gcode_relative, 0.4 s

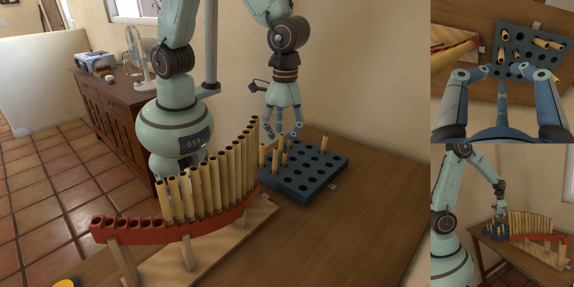R 412 69 181, 0 0 -100, 27 96 0, 34, tips 0 -25 147, 22 12 147, -22 13 146. Base. Camera 780 -421 520, -69 50 -52, 62 79 -7

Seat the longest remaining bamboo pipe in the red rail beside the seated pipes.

G91 G1 X-6.5 Y-1.8 Z-22.9 A0.0 B0.0 C0.0 S34.3
